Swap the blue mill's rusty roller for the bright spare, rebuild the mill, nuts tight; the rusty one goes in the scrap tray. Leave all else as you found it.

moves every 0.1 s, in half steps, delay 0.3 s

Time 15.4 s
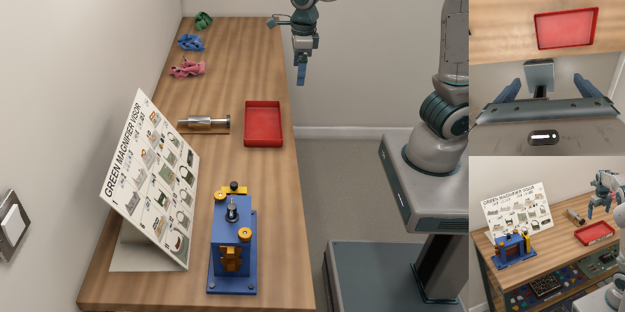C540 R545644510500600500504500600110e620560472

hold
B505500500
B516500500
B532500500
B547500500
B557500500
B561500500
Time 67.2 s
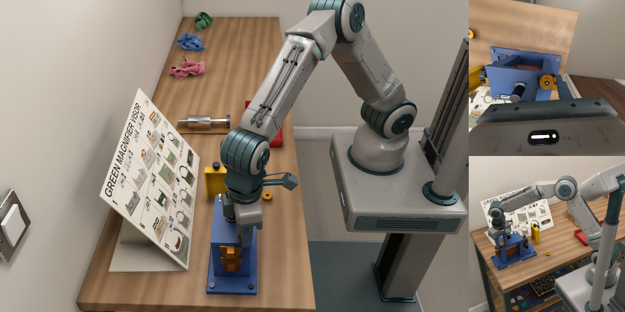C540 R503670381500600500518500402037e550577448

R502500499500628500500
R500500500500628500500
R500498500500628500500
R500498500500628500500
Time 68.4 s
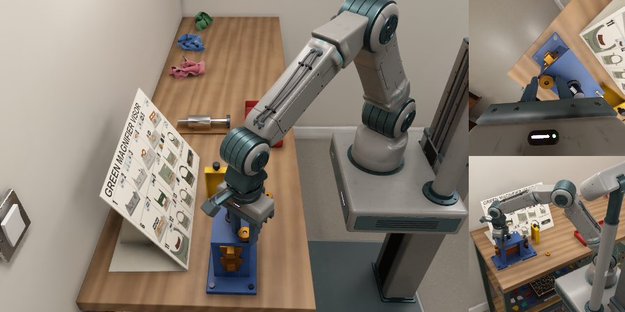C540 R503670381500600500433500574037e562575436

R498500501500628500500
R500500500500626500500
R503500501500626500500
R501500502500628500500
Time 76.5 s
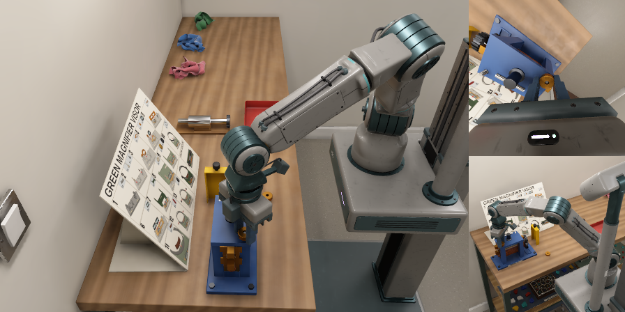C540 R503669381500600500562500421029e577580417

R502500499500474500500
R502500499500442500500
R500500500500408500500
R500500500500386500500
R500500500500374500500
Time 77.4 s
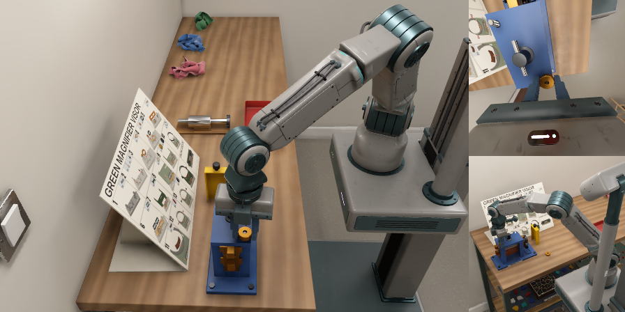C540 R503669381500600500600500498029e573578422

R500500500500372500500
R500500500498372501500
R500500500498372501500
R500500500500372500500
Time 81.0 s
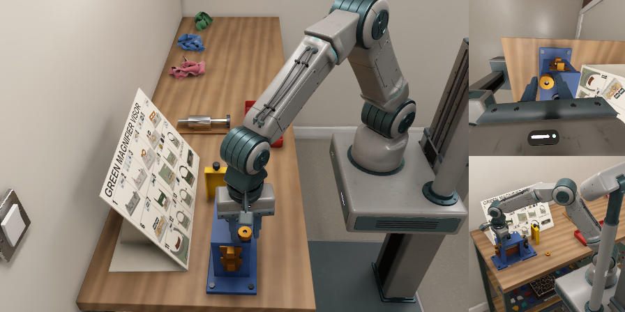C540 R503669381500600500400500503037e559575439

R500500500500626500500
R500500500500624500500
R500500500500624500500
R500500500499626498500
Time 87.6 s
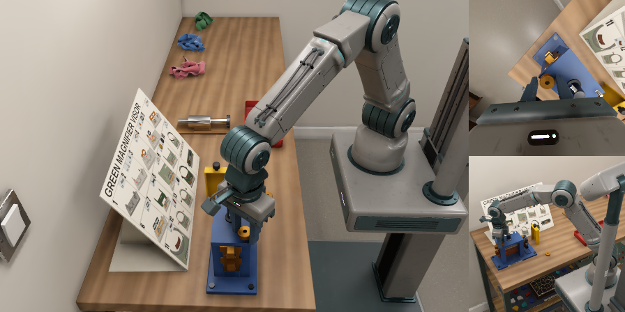C540 R503669381500600500433500574037e563575436

R500500500500624500500e522504474
R500500500500624500500
R502500499500626500500
R500500500500626500500
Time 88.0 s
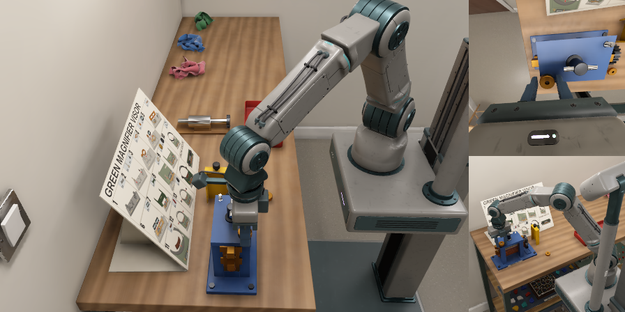C540 R503669381500600500513500599037e566575432

R498500501500626500500
R500500500500624500500
R500500500500622500500
R501500502500604500500
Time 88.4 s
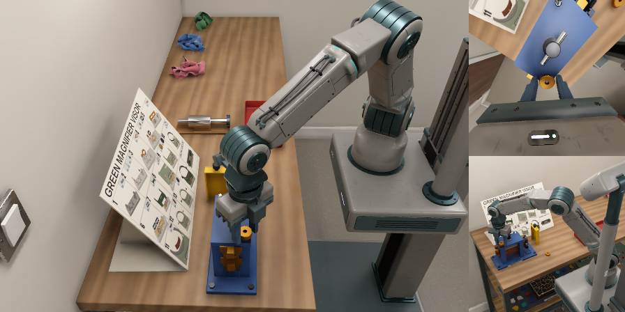C540 R503669381500600500584500555037e570576427

R500498500500580500463
R500500500500546500500e512506485
R500500500
hold
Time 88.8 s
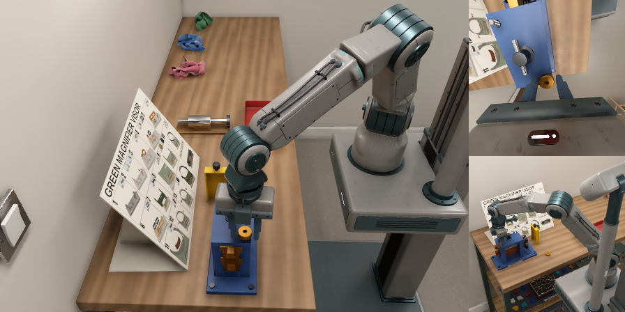C540 R503669381500600500598500480037e573578423

hold
hold
R500500500500474500500
R500500500500444500500
R500500500500412500500
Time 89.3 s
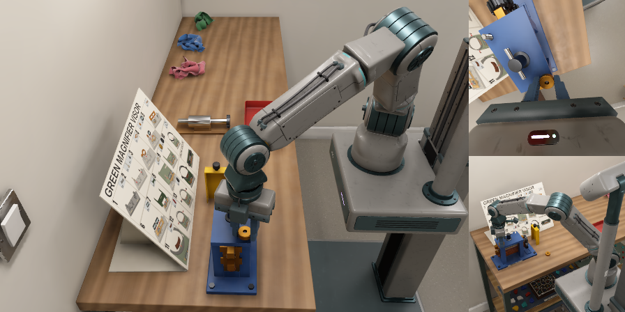C540 R503669381500600500594500467029e575578421

R500500500500392500500
R500500500500380500500
R500500500500378500500
R500500500500378500500
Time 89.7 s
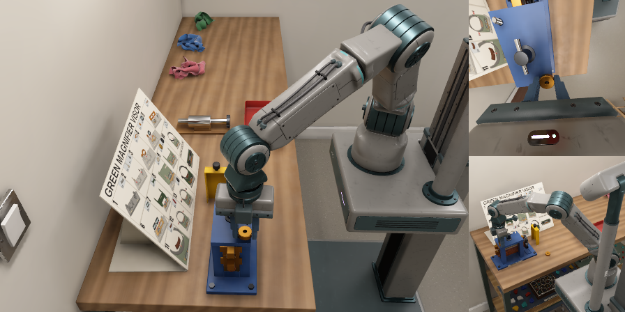C540 R503669381500600500600500500029e573577423

R500500500500378500500
R500500500500378500500
R500500500498378501500
R500500500500378500500
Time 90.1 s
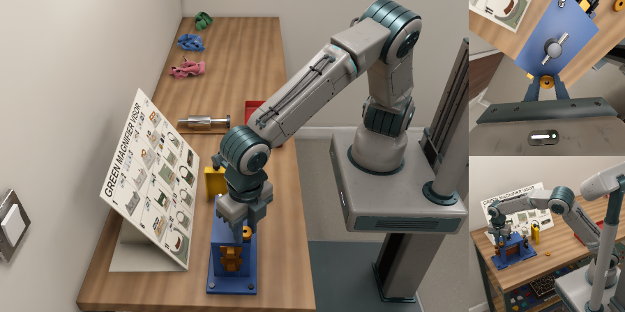C540 R503669381500600500568499574029e569576428

R500500500500378500500
R500498500500378500500e485498517
R500498500500378500500
R500498500500378500500
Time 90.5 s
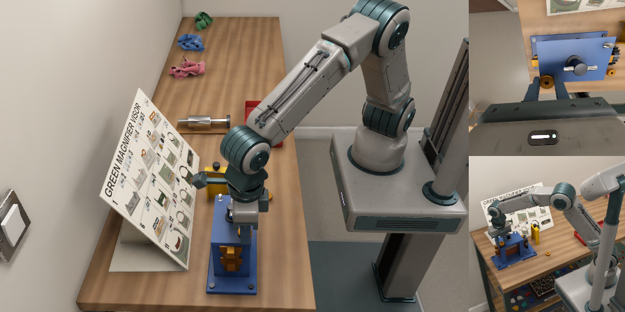C540 R503669381500600501490499600029e566575432

R500496500500378500500
R500494500500378500500
R500494500500378500500
R500492500500378500500
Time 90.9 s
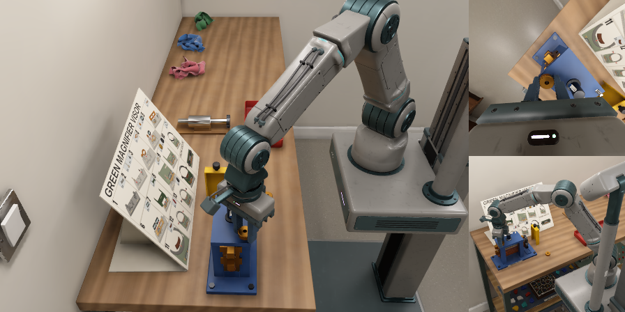C540 R503669381500600500419500559029e562575436

R500492500500376500500
R500490500500376500500
R500490500500378500500e486502516
R500490500500378500500
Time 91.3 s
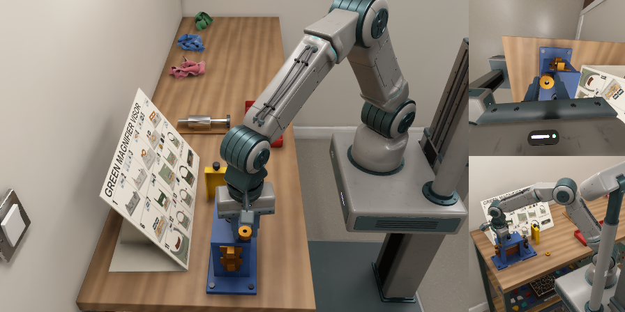C540 R503669381500600500402500479029e558575441

R500490500500382500500
R500498500500400500500
R500502500500422500500
R501502502500456500500
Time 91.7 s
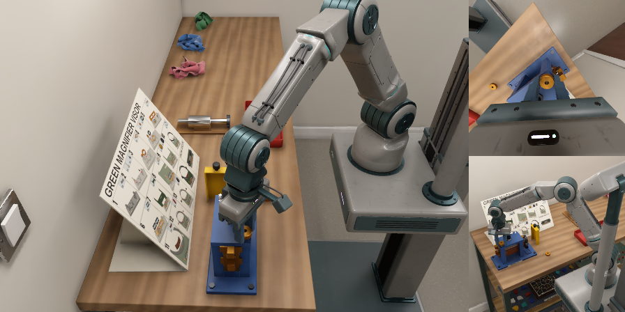C540 R503668381500600500451500413029e555575444

R501500502500482500500
hold
R500500500
hold
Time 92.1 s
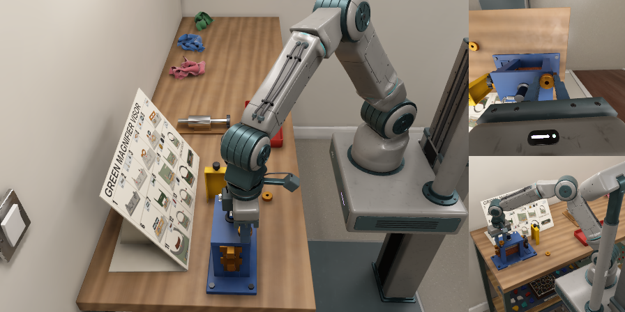C540 R503667381500600500502500400029e552576447

R500490500
R500472500
R501456502
R501448502
R512466504500508500500
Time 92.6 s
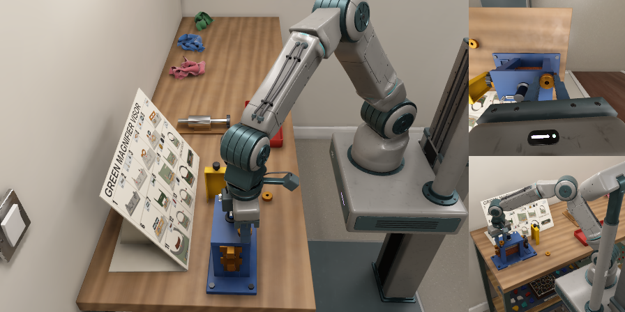C540 R503667381500600500506500400029e552576447

R533500510500522500500
R553538516500548500500
R560562519499574498500
R560576519499594498500
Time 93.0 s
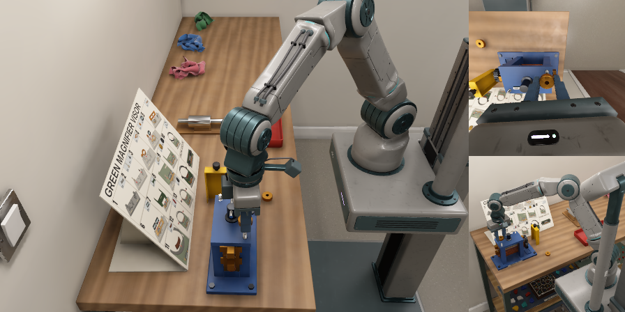C540 R503659381500600500504500400029e555574448

R556586516499602498500
R553588516500604500500
R547590515502604499500
R542592513502602499500e510510456
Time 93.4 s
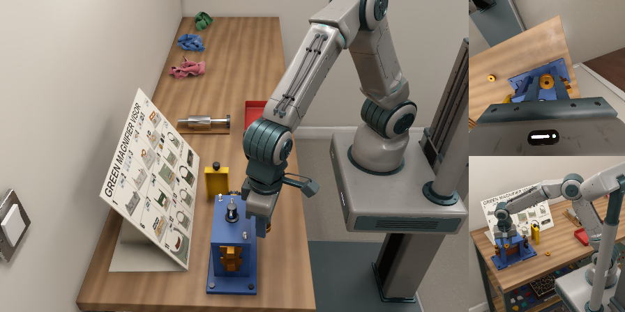C540 R513667384500600499468500405029e561571448

R535594511500602500500
R529590508500588500500
R518584505500562500500
R508566505500534500500
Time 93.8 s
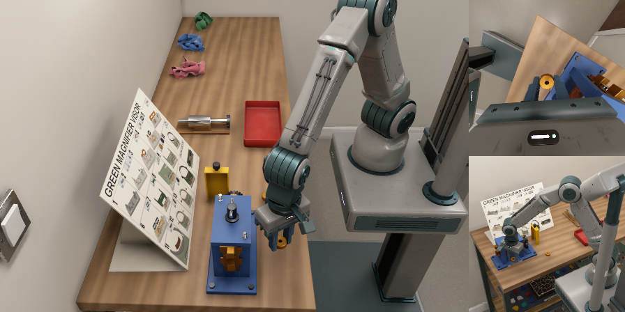C540 R524688388501600500410500457029e563572442

R504542502
R500520500
R500508500
hold
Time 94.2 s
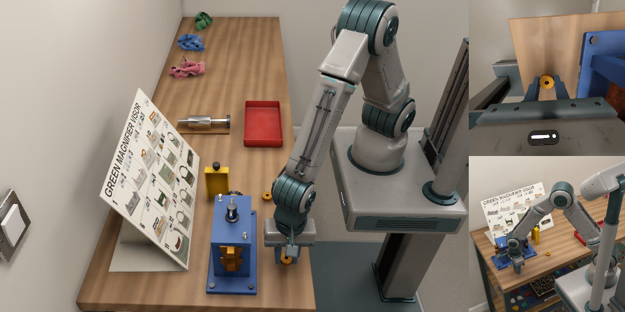C540 R528704389500600500400500502029e562577433

hold
R499502498500500500513
hold
hold
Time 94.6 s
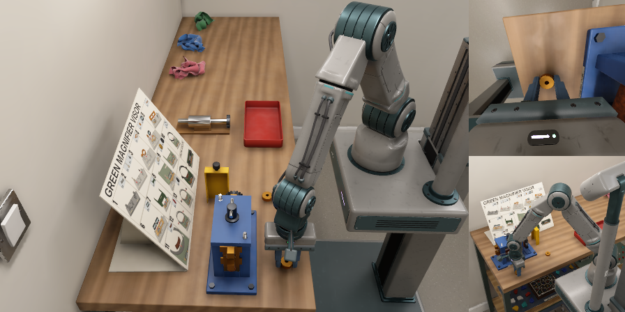C540 R528707389500600500400500503029e561578432

hold
R501488502
R501468502
R501438502
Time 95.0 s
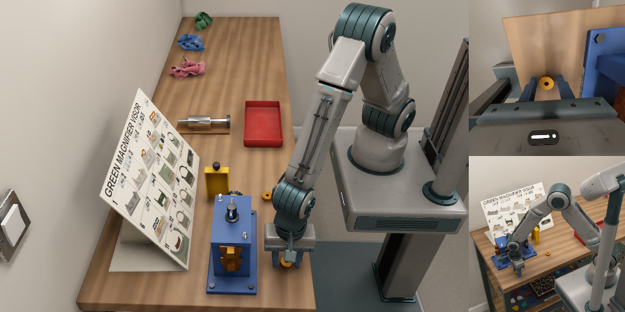C540 R528707389500600500400500504042e561578431

R500412500
R497394499500500500540
R494386502500500500540
R484386505500500500540
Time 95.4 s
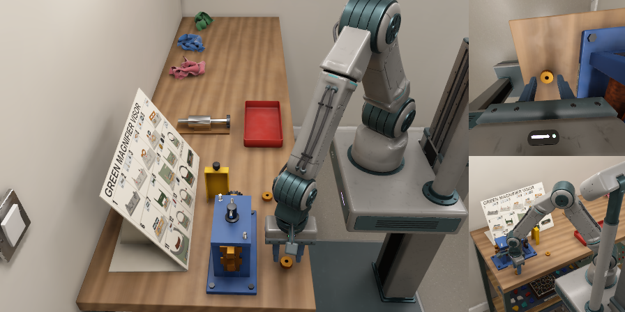C540 R528699389500600500400500504042e563575434

R477388508500500500522
R462394508
R449400509
R430416514
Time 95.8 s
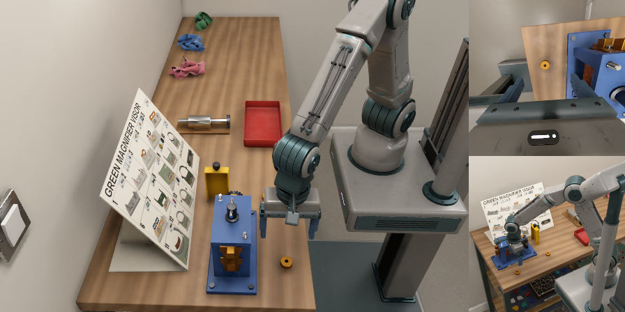C540 R527679389500600500400500503096e571567444

R414434517
R401462521
R393492521
R412526518
